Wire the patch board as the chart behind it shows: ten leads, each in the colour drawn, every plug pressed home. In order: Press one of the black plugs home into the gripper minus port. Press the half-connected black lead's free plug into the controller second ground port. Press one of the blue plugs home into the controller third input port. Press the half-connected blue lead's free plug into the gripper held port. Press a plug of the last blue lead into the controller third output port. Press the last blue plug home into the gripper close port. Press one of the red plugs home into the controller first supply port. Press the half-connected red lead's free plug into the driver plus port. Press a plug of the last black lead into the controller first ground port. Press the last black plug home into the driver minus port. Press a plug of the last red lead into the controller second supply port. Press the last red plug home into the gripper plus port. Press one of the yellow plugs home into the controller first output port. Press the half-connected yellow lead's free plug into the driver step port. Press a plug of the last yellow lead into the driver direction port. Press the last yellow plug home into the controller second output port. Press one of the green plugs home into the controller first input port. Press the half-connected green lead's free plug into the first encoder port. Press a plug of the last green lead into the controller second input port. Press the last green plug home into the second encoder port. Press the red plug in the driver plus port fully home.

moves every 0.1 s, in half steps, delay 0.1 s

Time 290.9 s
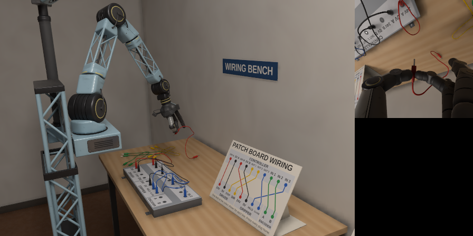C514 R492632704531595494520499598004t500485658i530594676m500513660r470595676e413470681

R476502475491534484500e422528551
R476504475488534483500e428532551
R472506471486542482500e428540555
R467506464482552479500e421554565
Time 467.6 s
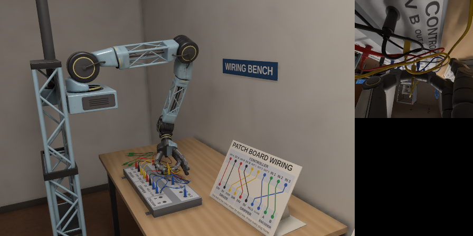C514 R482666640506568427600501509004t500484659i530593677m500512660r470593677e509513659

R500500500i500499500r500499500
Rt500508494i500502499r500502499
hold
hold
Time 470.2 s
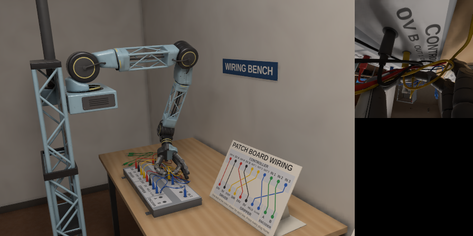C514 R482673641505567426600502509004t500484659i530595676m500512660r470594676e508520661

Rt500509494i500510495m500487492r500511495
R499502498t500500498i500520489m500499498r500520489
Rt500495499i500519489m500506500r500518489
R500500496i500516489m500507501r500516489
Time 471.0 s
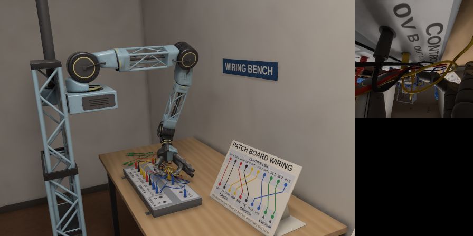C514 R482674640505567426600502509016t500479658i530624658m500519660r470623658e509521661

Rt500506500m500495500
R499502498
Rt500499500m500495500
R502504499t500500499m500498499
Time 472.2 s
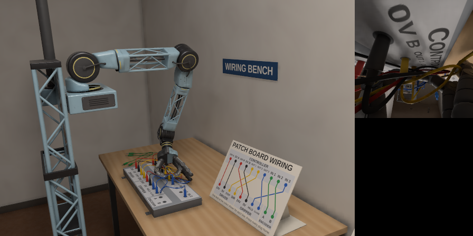C514 R482677639505567426600502509005t500484656i530611668m500513658r470611668e509524661

R501520502i500492505r500493504
Ri500492505r500492504
hold
Ri500497501r500494503
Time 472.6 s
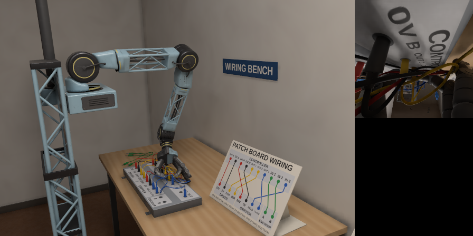C514 R482677639505567426600501509005t500484656i530601674m500513658r470601673e509524661

R503518501499500503500i500499500r500494503
hold
Ri500497501r500497501
R501514502t500516492i500497501m500474484r500500499
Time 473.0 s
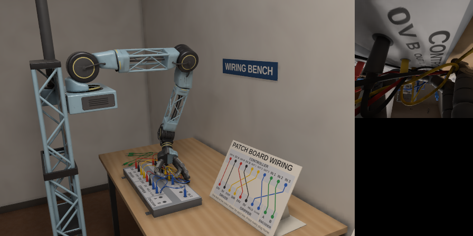C514 R482677639505567426600502509005t500484656i530598675m500513658r470595676e509524660

R501510502t500510496i500507496m500483491r500510495
R501506502t500501500i500517490m500496498r500517491
R500504500t500495502i500526483m500505501r500523486
R501498502t500495502i500519487m500506501r500519487
R498482512t500495502i500512491m500506502r500514489
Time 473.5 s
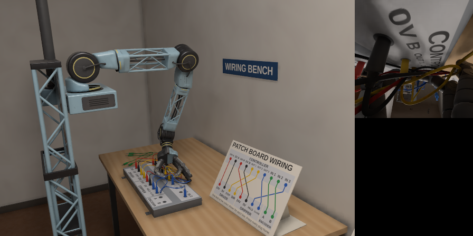C514 R482677639505567426600502509008t500483656i530613666m500514659r470610668e509524660

R497458523504500500500m500503501
R499434529518500501500m500500501
R500420526529500502500t500501500m500499500e513386440
R497406523532502504500t500501500i500502498
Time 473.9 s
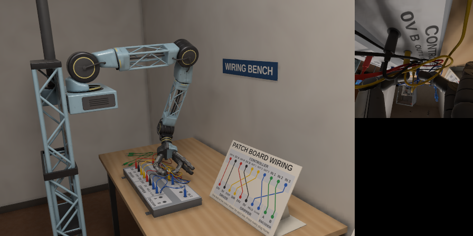C514 R482669643505571429600502509017t500478658i530623658m500519660r470624657e509515659

R492392521526504504500
R484386529520506502500
R468392542515510500500
R449410559510516498500
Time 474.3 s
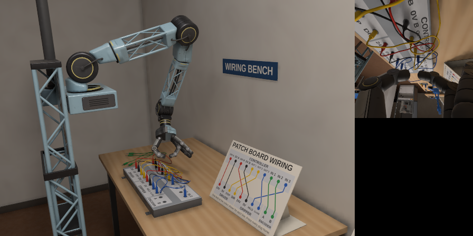C514 R480648649503583445600501508016t500479658i530623659m500519660r470624657e508487645

R430440580510522498500
R416466598514524496500i500503497
R411482602515526494500
R409488603515526494500
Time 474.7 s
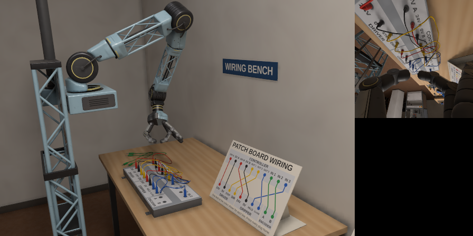C514 R464633668499589454600497492016t500479658i530623659m500519660r470624657e501474652

R407492603515524494500
R407496603515524494500
R409500603516526491500
R409504603516526491500
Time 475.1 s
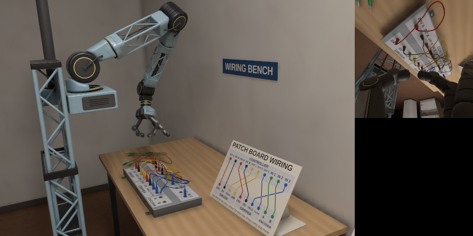C514 R448632687497593463597493476016t500479658i530622659m500519660r470624657e495474664

R409508603516524491500
R409514603515524489500
R410518600514524487500
R415530596512522488500
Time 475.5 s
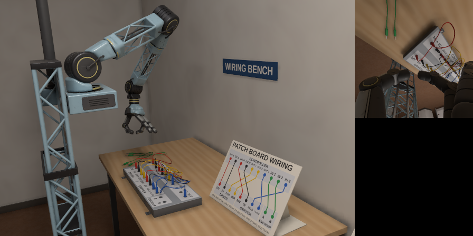C514 R427634712499597474589489456016t500479658i530622659m500519660r470624657e480477688

R426558580509518492500
R446588561508512492500
R469616535507506495500
R486628517
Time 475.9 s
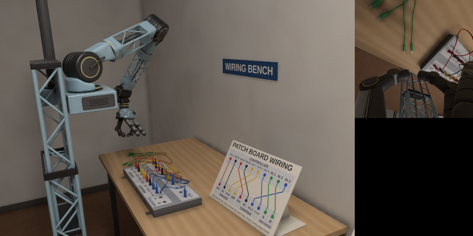C514 R414645727503598478583486446016t500479658i530622659m500519660r470624657e470487702

R493624505
R496610502502500499500
R500590500
R502568499
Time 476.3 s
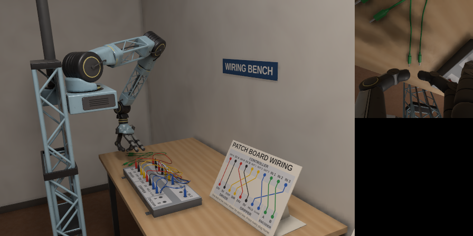C514 R411670730503598479582485444016t500479658i530622659m500519660r470624657e465508712

R502544499504500500500
R501524497
R499510498502500499500
hold
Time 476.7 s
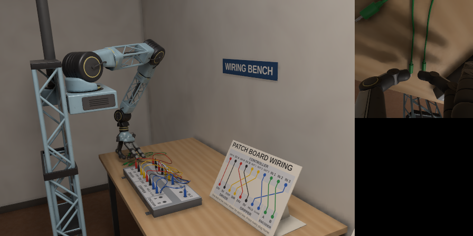C514 R411681730503598480582486444016t500479658i530622659m500519660r470624657e464517714

hold
hold
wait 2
R497504499500502500500
R495506498
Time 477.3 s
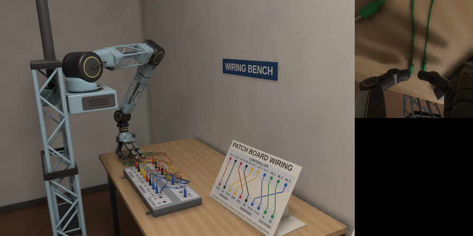C514 R411681730504598480582486444016t500479658i530622659m500519660r470624657e464517714

R497508497500502500500
R499510498
R499510498
R500510500
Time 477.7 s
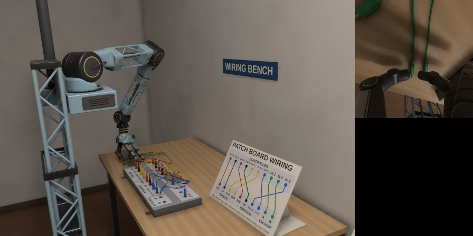C514 R410683730503598480581486443016t500479658i530622659m500519660r470624657e463519715

R500510500
R500510500
R499510498
R499512498
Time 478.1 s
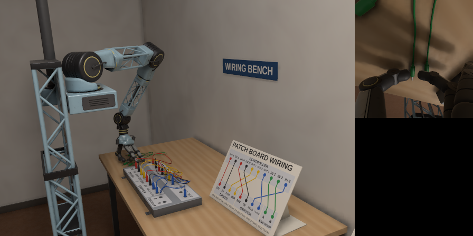C514 R410685730503598480581486443016t500479658i530622659m500519660r470624657e463521715

R502512499
R502510499
R500508500
R500510500
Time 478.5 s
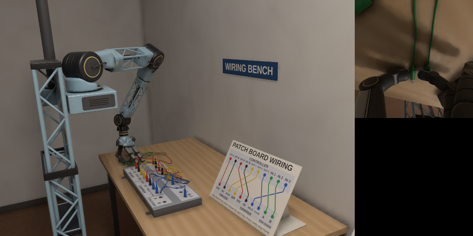C514 R410688730503598480581486443016t500479658i530622659m500519660r470624657e462523715

R500510500
R502498499
hold
Rt500499501
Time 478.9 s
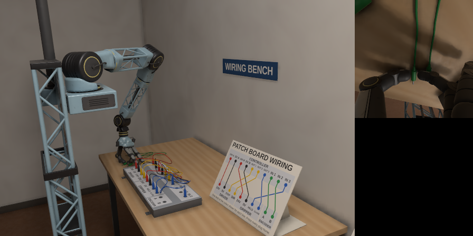C514 R410688730503598481581486443015t500480657i530622659m500518660r470624657e462523715

R499500498
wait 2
R500502500i500502498
Rt500502499i500501499m500496498r500498502
Rt500506497i500498501m500490495r500494505
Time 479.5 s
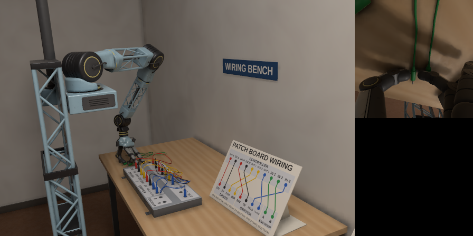C514 R410688730503598481581486443014t500480657i530622660m500518660r470624657e462523715

R501502497t500510495i500496504m500485492r500493506
R501502497t500511495i500493505m500485492r500492506
Ri500494505m500486493r500492506
Rt500510495i500492506r500492506
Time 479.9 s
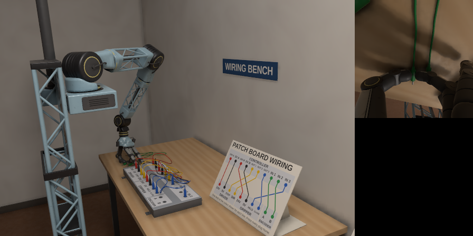C514 R410689730503598480581486443005t500484657i530614666m500512657r470615664e462524715

R500500500t500510495i500492505m500485493r500492505
R500494500t500511494i500495503m500484492r500492505
R500486500i500498501r500492505
R500472500t500512494i500495503m500483490r500492505
